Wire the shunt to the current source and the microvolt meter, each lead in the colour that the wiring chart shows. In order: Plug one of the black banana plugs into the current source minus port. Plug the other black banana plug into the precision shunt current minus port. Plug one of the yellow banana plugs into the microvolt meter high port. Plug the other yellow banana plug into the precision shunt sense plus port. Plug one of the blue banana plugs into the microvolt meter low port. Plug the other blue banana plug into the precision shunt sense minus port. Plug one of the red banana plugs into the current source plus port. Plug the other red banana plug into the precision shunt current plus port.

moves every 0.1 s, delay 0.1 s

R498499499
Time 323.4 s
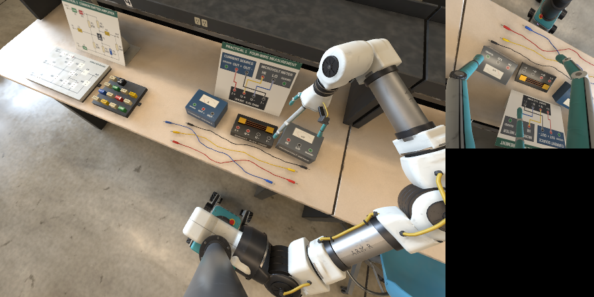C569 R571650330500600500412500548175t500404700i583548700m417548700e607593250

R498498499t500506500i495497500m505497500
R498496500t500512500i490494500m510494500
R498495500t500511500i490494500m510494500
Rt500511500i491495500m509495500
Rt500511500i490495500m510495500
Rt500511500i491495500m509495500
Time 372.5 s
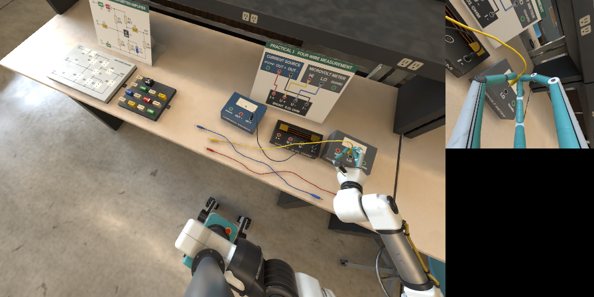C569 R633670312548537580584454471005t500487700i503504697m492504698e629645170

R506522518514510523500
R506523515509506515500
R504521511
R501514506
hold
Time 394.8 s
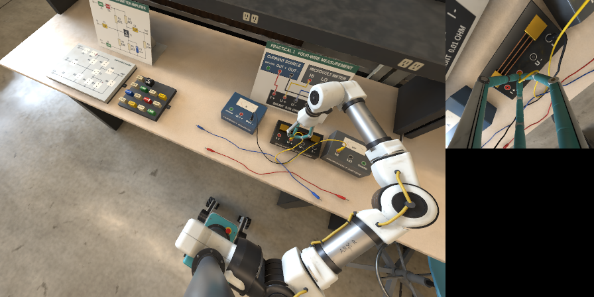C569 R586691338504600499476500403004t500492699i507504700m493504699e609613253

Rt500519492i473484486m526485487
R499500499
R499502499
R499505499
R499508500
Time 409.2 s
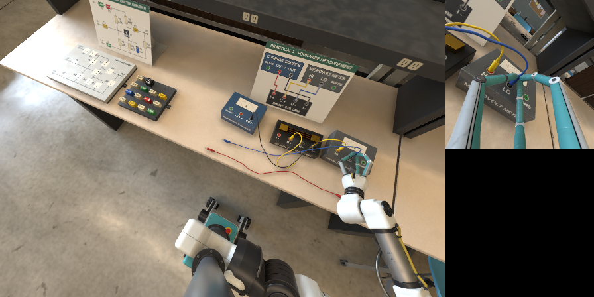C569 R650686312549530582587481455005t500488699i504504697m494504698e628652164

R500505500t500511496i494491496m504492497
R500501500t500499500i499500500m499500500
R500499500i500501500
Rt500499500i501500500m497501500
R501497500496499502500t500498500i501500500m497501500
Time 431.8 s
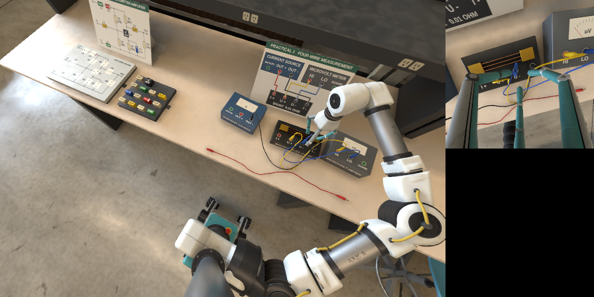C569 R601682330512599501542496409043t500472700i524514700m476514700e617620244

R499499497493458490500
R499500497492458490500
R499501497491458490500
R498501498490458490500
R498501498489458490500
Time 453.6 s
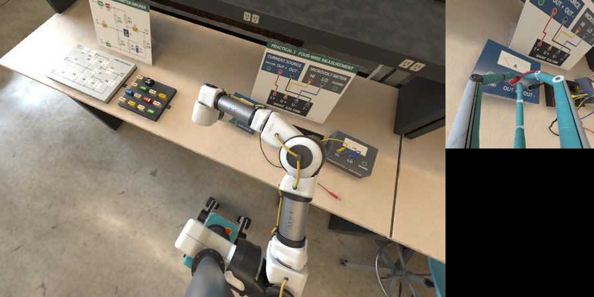C569 R525684369556570545568491428021t500481699i512508698m486508699e551605282

R501493507490539529500i503501501
R503494507493539529500
R505494506495539529500
R506495504497538529500
R507495502499536527500
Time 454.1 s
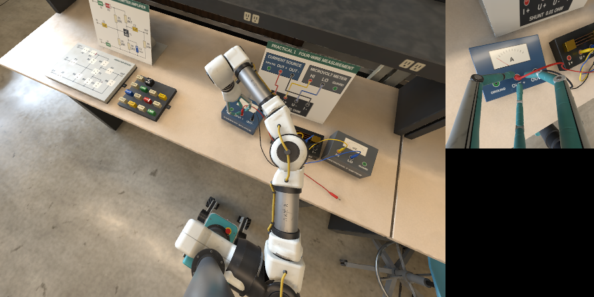C569 R525684369538592509525499403025t500480700i516509699m484509699e548618289

R507496501501532524500t500502499i499499500m501500500
R505497500502527519500t500508498i492496498m507496498
R503497500502519514500t500503500i499499501m501499501
R501498499t500503501i497498501m502499501
R500499499501504503500t500503501i498499501m502499501
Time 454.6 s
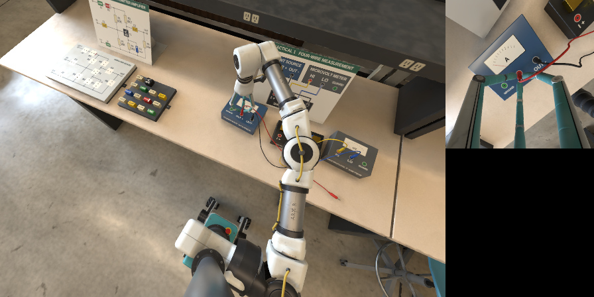C569 R525683369506600499480500402015t500486699i512507699m488507698e557624289

Rt500505500i495497500m504498500
Rt500506500i495497500m504497500
Rt500505500i495497500m504498500
Rt500505500i495497500m504498500
Rt500503499i497498499m503499499
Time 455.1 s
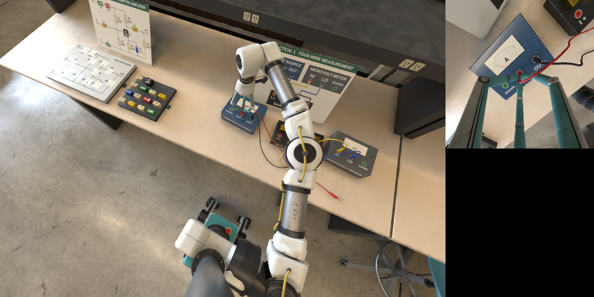C569 R525683369503600499477500403005t500492700i507504700m492505700e559624289

Rt500510496i487493494m512493495
Rt500517492i478487488m521487489
Rt500522490i473484485m526485486
R498499499m526485487
R498500499i474485486
R498503499t500520492
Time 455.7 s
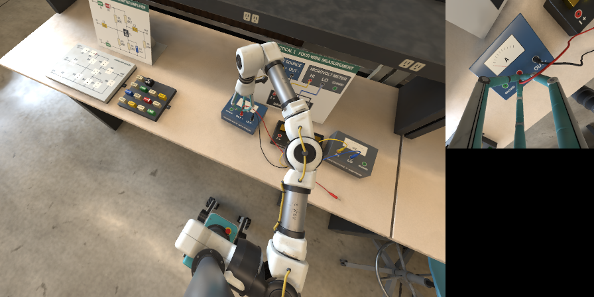C569 R525683369503600499477500403001t500495699i506503699m493504699e559624289

R499505499
R499508499
R499511500
R499513500
R499514500
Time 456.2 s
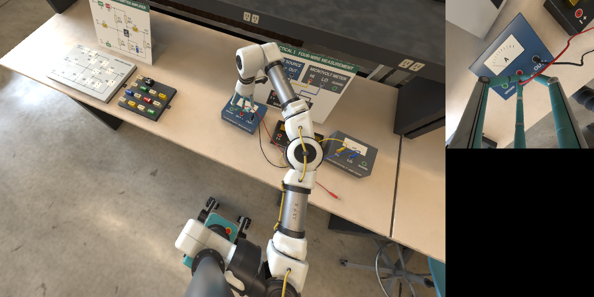C569 R525684370503600500477500403001t500495699i506503699m492504699e560625290

hold
hold
hold
hold
R498504500
R498500500
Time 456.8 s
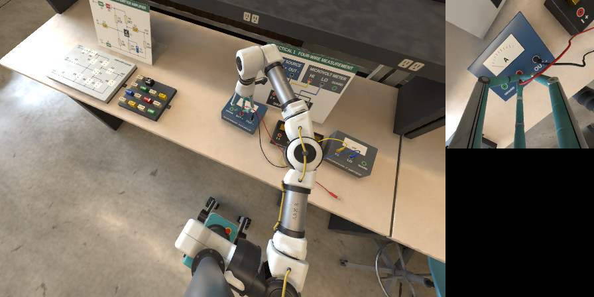C569 R525685370503600500477500403001t500495699i506503699m492504699e560626290

R498498500
R498497500
R498497499
hold
hold
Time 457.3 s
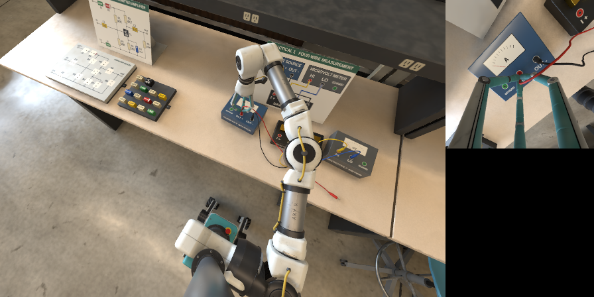C569 R525684369503600499477500403001t500495699i506503699m493505699e559625289

hold
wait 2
R499497498
hold
hold
Rt500519492i475486487
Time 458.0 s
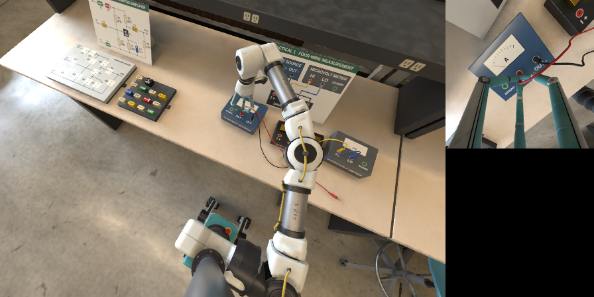C569 R525684369503600499477500403000t500495699i505503699m493504699e560625289

Rt500514494i481489491m520489491
Rt500503498i494497497m508496497
Rt500495501i503502500m499500500
Rt500495501i504503500m498501500
Rt500496501
R499498499t500497500i503502500m498502500
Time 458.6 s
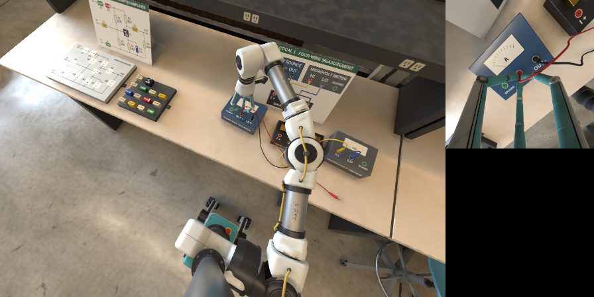C569 R525683369503600500477500403008t500490700i509505699m491505699e560624289

R500491498t500493500i506504500m494504500
R501481496t500491500i508504500m492505500
R508469489
R517462480
R530462467500498500500
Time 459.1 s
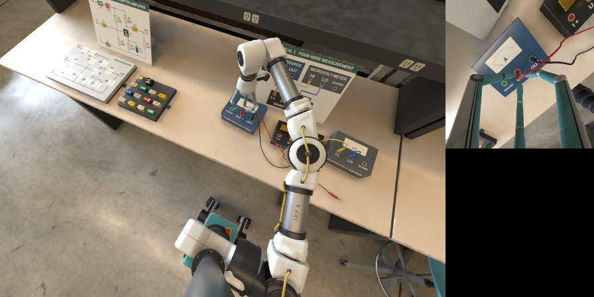C569 R526678368503600499477500403027t500480700i517510699m483510700e560622288

R540466456499494500500
R548475449497485499500
R552482445495475498500
R554489444494466497500e555487460
R554493444493461498500e551484455
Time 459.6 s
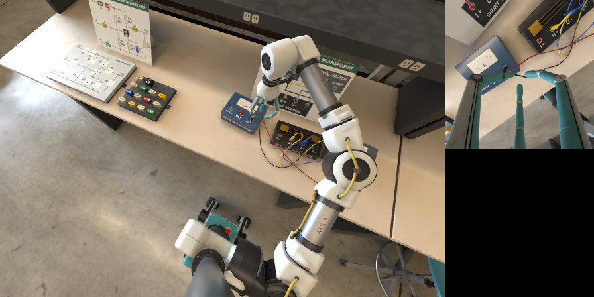C569 R545665348505600498496498400029t500479700i518510699m482511700e582613276

R554497444492458498500e546483452
R553500444491457499500e541485452
R553503446490456499500e538490452
R552504448490455500500e534491452
R550505449489455500500e530494454
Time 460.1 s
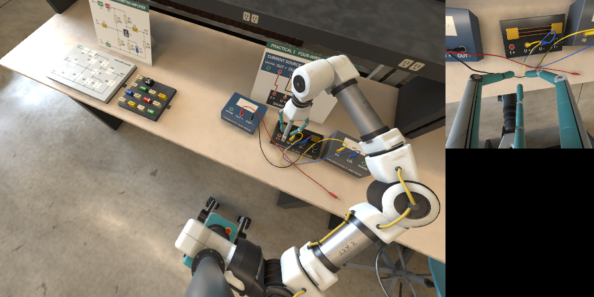C569 R569665325511599492555488417029t500479700i518510699m482511700e602607255

R550506451489455501500e527495454
R548507453488455501500e525500457
R548508455488455502500e522500457
R546510457487456502500e521505460
R546511458487456503500e521510462
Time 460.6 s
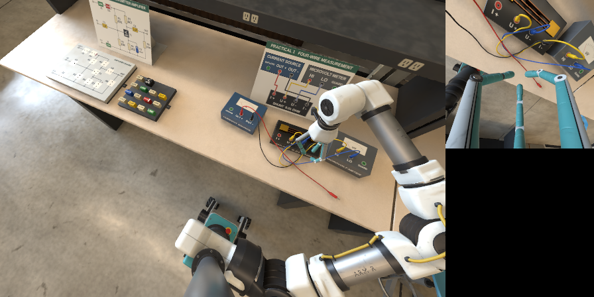C569 R591668305517598486594480472029t500479700i518510699m482511700e614605236

R545514459486456504500e519511464
R544516460486456504500e517510463
R543520461485456505500e516513465
R542524462485456505500
R541532464484457506500
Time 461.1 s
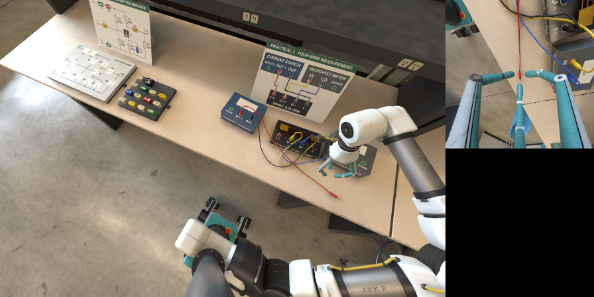C569 R611676287522595479592487538029t500479700i518510699m482511700e622608220

R539540466485460506500
R532546472488469505500
R523547479492480503500e512525481
R513541487496490501500e508519489
R506532492e505513494
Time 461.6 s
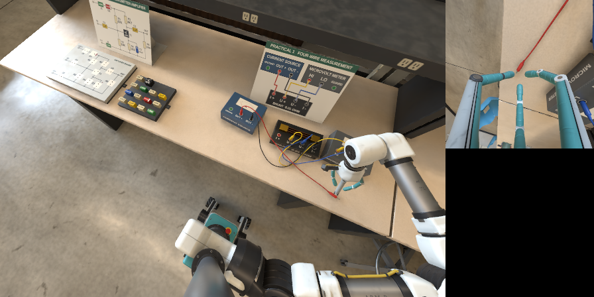C569 R626694275526593474564503577029t500479700i518510699m482511700e628620208

R502520497
hold
hold
hold
hold
hold
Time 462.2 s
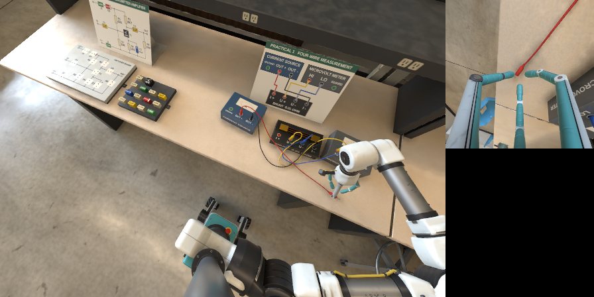C569 R627701274527593474563504578029t500479700i518510699m482511700e629623207

hold
hold
R499499500
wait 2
R499506500
R499514500
R499520500
R498521499
R498518499
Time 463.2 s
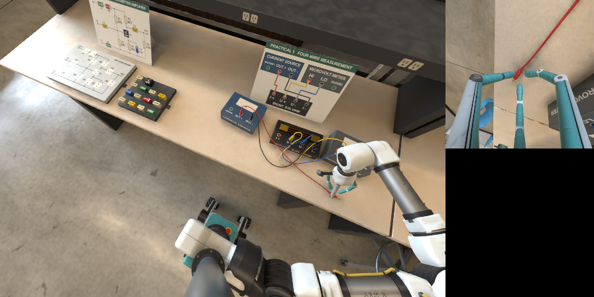C569 R627705274527593474563504578029t500479700i518510699m482511700e630624208

R498514499t500503500i498499500m502498500
Rt500506500i496498500m504497500
R499505499m504497500
Rt500506500i501499503m505498500
Rt500506500i501500503m505498500
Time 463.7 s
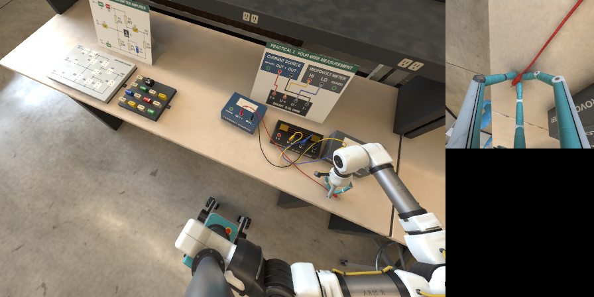C569 R627710274527593474563503578015t500485700i509507697m486508700e631626208

Rt500501500i506502503m505498500
Rt500505498i500498500m505496498
Rt500513495i490492496m514490493
Rt500520492i481487492m522486489
Rt500521491i481486490m520485489
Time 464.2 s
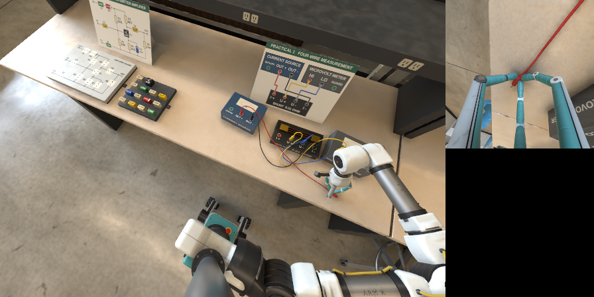C569 R628710274527593474563503578007t500488699i506506697m493507698e631626208

Ri483486491m516484492
Rt500519493i483485491m514484492
Rm514483492
hold
hold
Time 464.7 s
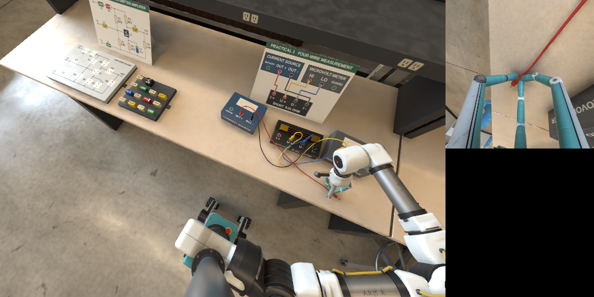C569 R628710274527593474563503578006t500489698i505506696m495507697e631626208

R498492500i484484491m513483492
R496481502501500500500
R488467508503499499500t500517494i489486493m510484494e496486499
R479457514506497498500t500514495i493489495m506487496e494481501
R465453522512495495500e492477503
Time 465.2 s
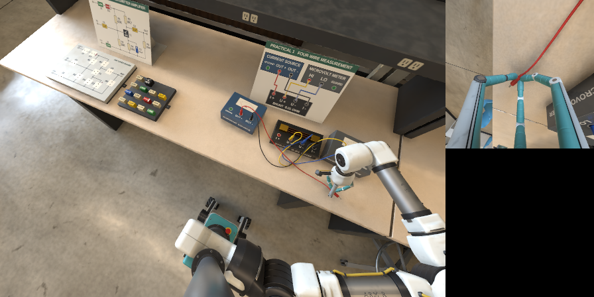C569 R625704275528593476562502578006t500488699i504505696m494506698e630625208

R455453529518493493500t500517494i494488496m506488496e491477503
R446458536522491491500e490476507
R443463540525490491500t500518493i493487495m507487495e489477510
R441469543527489490500t500520493i491485494m510486494e488478515
R440474544528490490500t501522492i489484492m512484493e486477520
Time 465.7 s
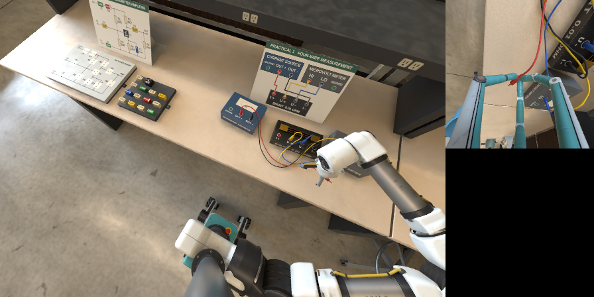C569 R607686291539592506552472581005t500487699i504505696m493505698e625613211

R441478544532493491500t501523491i488483491m513483492e485479523
R444482545535497494500t501522491i489483492e483481526
R451486542539504499500t501521492
R458489538541510505500
R466493534541514512500t500518494i493485495m508486495
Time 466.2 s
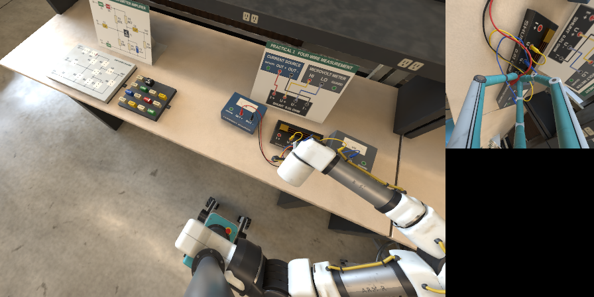C569 R585677313548573549544432559005t500487699i503504696m493504698e618603223

R473496531541516516500t500515495i497487497m504489497
R478499528539516520500i498487497
R482501526538516523500t500519493
R485503524537515526500t500522492i495486495m507488496
R488506523535514528500t500523491i493484493m509486494e505533525
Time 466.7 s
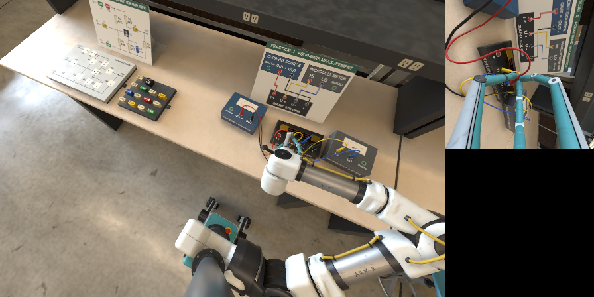C569 R575674328547549573570429502005t500487699i503504696m492504698e615606236

R490510523532514530500i491482492m512484492e507537523
R492514524527514532500t500521492e507540522
R495520523521513529500m511484493e507540519
R499525521516511524500i492482492e505538516
R500526516510507515500t500516495i498488497m504489497
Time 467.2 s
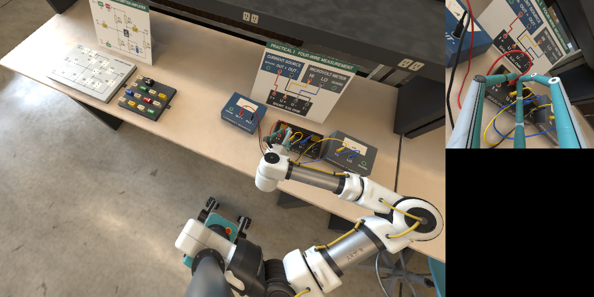C569 R572680339545537581589472464005t500487699i502504696m493504698e617621247

R501524511
R501515507t500517494
Ri492493496m515492493
hold
hold
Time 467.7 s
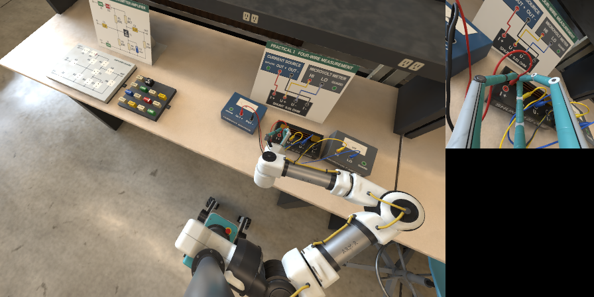C569 R573687342545536582589483458005t500488699i503505696m493505698e617630251

hold
hold
R498504499501499498500
R498509499502499497500
R497510499
R498507500
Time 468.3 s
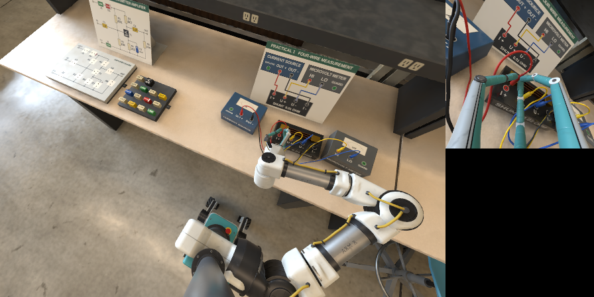C569 R573689342545535582589482459005t500488699i503505696m494506698e617631252

R498504500
R499504499
R499505499
R499506499
Rt500514496i492492496m512491494
